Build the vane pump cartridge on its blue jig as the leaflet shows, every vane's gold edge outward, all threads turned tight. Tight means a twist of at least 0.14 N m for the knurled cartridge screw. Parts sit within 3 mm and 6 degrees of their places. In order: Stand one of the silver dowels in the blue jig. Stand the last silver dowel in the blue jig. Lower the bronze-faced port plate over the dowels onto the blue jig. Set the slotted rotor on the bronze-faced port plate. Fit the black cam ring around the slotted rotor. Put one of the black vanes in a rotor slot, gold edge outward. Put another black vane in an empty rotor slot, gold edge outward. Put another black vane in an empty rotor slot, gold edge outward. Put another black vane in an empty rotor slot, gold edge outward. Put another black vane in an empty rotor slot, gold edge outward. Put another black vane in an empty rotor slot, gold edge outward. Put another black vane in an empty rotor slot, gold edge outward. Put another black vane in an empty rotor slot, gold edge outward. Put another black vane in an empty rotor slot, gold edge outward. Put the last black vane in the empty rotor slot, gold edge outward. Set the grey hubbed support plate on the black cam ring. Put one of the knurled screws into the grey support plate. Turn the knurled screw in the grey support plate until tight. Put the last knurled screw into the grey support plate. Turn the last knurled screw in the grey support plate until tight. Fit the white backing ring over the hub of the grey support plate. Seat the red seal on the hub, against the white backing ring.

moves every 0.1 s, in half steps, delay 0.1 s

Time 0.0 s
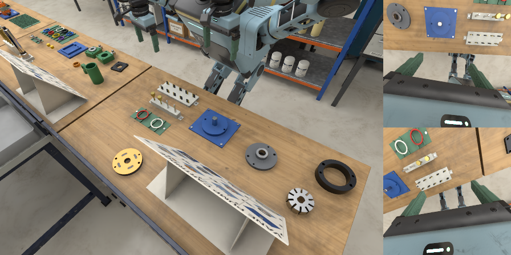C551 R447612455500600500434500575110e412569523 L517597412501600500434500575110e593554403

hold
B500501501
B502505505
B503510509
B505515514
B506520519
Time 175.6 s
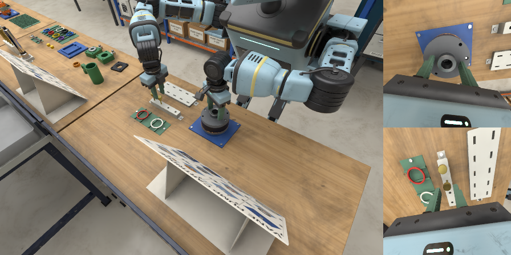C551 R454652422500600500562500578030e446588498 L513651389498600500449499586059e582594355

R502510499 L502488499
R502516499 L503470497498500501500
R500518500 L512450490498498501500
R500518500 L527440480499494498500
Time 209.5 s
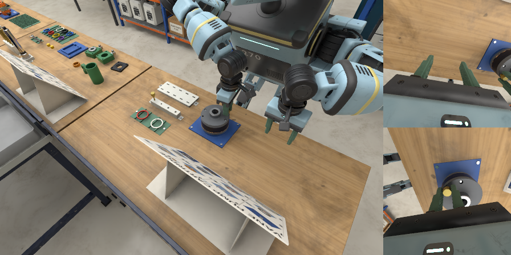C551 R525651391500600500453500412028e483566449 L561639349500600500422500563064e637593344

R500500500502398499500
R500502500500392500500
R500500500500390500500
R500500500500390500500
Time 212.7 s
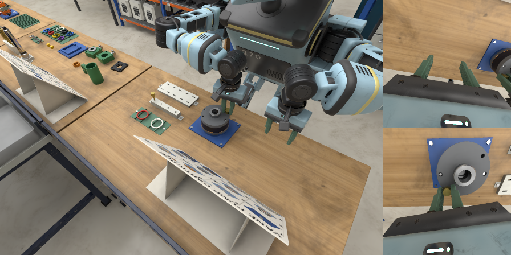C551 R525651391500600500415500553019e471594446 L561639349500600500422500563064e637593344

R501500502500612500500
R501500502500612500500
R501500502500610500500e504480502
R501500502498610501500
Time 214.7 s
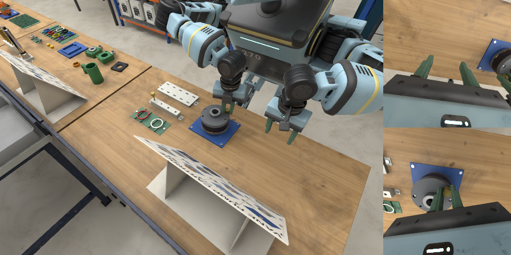C551 R525651391500600500595500469018e474580447 L561639349500600500422500563064e637593344

R502500499500534500500
R502500499500540500500
R502500499500544500500
R502500499500544500500
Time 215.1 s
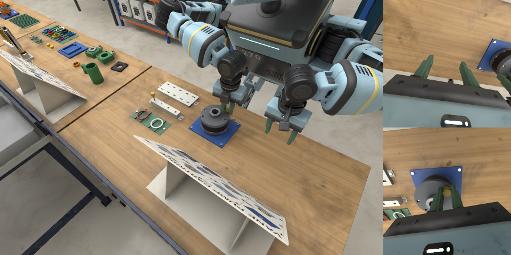C551 R525651391500600500585500447019e475579447 L561639349500600500422500563064e637593344

R502500499500538500500
R502500499500532500500
hold
R503500500500508500500
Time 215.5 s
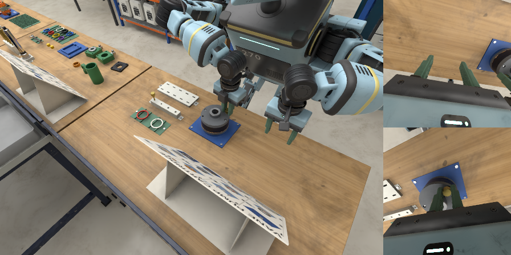C551 R525651391500600500569500427019e476577447 L561639349500600500422500563064e637593344

hold
hold
R502500499500500500510
R502500499500500500509
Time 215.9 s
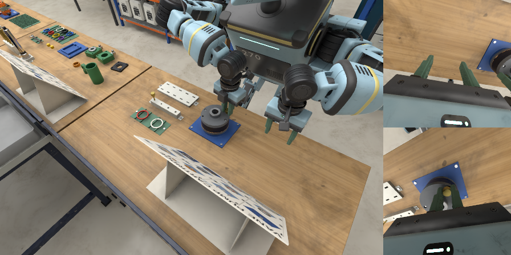C551 R525651391500600500568500426018e476577447 L561639349500600500422500563064e637593344

hold
hold
R498496501
R498484501
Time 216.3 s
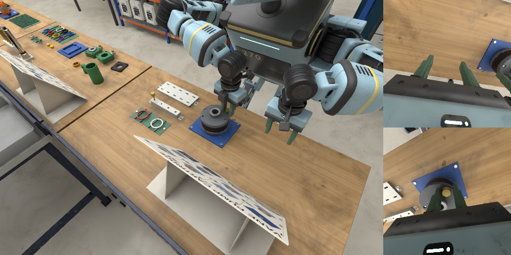C551 R525651391500600500568500426027e476577447 L561639349500600500422500563064e637593344

R498470501500498500500
R491452505500492500500
R475444511500484500503
R447458524500468500500
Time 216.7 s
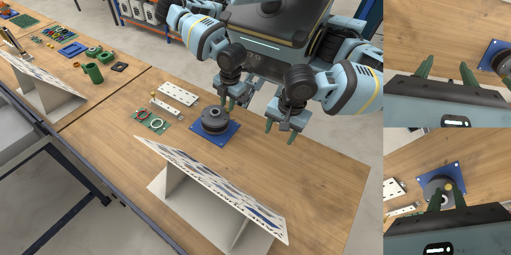C551 R525645391500600500569500428027e475574449 L561639349500600500422500563064e637593344

R422480534500454500500e445500559
R410494542500446500500e440510566
R405498543500442500500e440518569
R408500543502442499500
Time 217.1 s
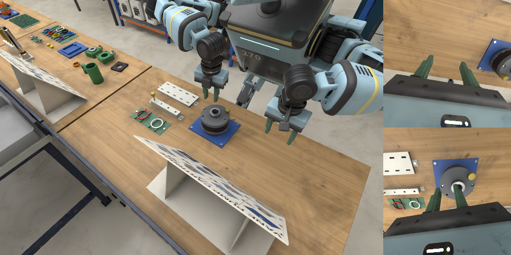C551 R507639399500600499591500458030e465574461 L561639349500600500422500563064e637594344

R407502542501442502500
R405506543501440502500
R407510542500442500500
R407512542500442500500
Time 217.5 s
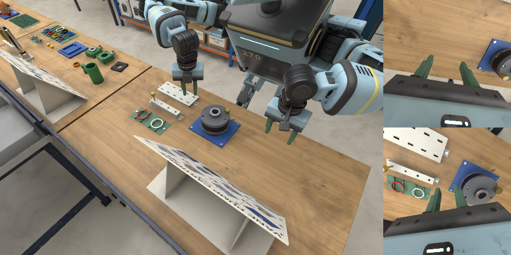C551 R486639409500600500600500501030e454580476 L561639349500600500422500563064e637593344

R408512543501442502500e473524567
R408512540501442502500e479520565
R408512540500442500500e482524562
R408514543502442499500e485526560
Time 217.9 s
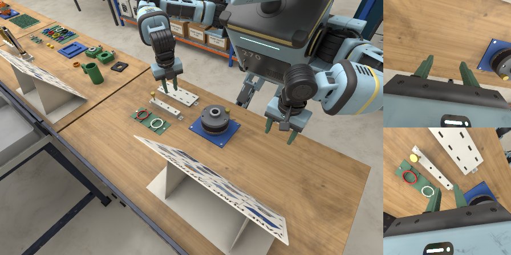C551 R469642417500600499593500538030e447586491 L561639349500600500422500563064e637593344

R408514543500444500500e490520553
R422520534501452502500e492522540
R439528527501460502500e495520528
R463540515500474500500
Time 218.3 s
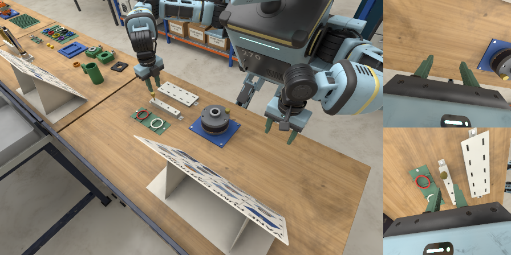C551 R448646426500600500568500573030e445591503 L561639350500600500422500563064e637593344

R484546506500488500500
R496542501
R500534500
R500520500
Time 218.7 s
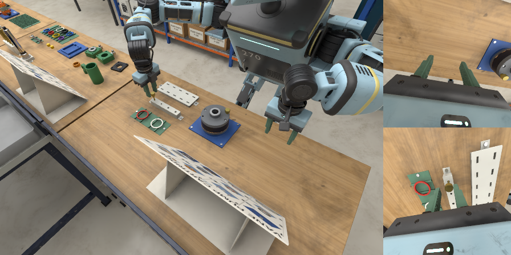C551 R445654428500600500561500579030e444595505 L561639349500600500422500563064e637594344

hold
hold
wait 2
R504500505
R505500509
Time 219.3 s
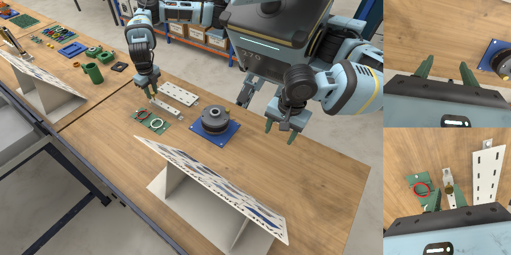C551 R445657428500600500561500579030e444596505 L561639349500600500422500563064e637594344

hold
R501500502500500500470
R500500500
hold
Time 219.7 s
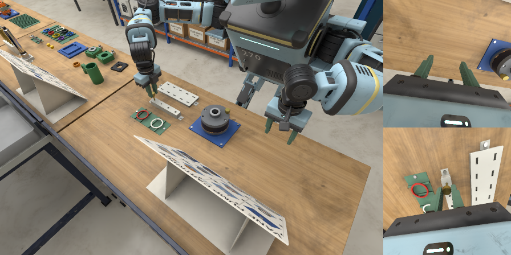C551 R445657429500600500561500579019e444596506 L561639349500600500422500563064e637594344

hold
R500498500
R500484500
R502468499
R503446497500496500500
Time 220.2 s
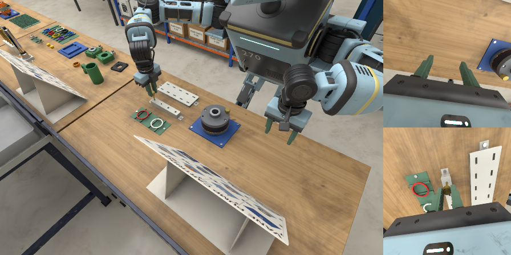C551 R445654429500600500561500579019e444596506 L561639349500600500422500563064e637594344

R512430493500486500500
R533436477500462500500
R553454461500438500500e508470457
R567464449500420500500
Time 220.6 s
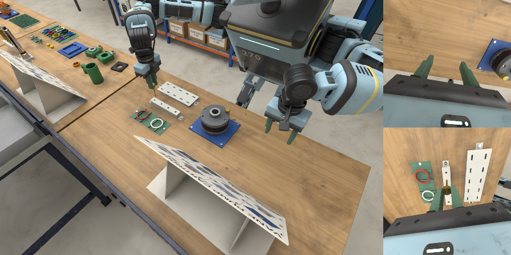C551 R450642426500600500544500590019e445592504 L561639350500600500422500563064e637594344

R576464444500410500500
R577466446500406500500
R577466446500406500500e520480431
R579468444502406499500e525480427
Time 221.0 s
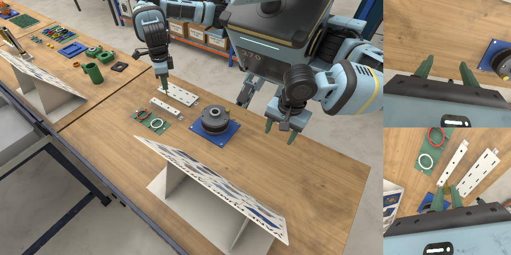C551 R466634414500600500478500598019e447587491 L561639349500600500422500563064e637593344

R577466443500406500500e529482426
R577466443500406500500
R576470444500408500500
R579478444500406500500
